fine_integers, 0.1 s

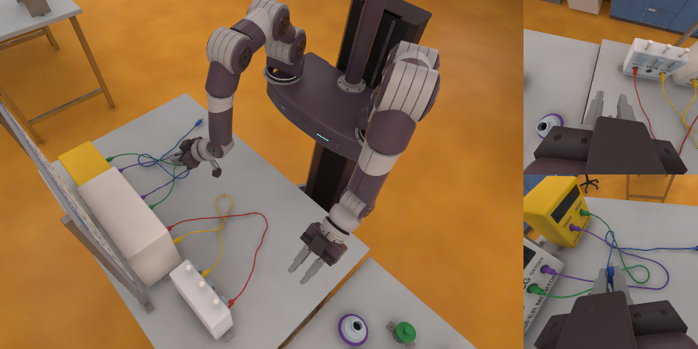R 465 -264 108, 33 -69 -64, -90 -44 1, 14. L 474 292 184, 73 0 -68, 0 -100 0, 28. Base. Camera 745 424 966, -42 -42 -80, -73 68 2
46529,-26434,10794,21247,-13084,9833,1353,47388,29154,18426,28743,6,12589,2771,0,0,0

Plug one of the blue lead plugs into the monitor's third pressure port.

49608,-23091,10921,23681,-10161,11001,0,47388,29123,18431,28746,-2,12596,2771,9,0,0
